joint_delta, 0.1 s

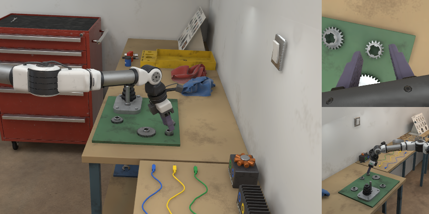R joints 19 92 -99 63 -90 63 15, 947 172 58, 32 17 -93, 49 -87 1, 44. Torso joints 635. Camera 1034 -1051 699, -9 90 -42, 99 12 4

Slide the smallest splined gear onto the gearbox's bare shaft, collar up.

R491496499487500498495500
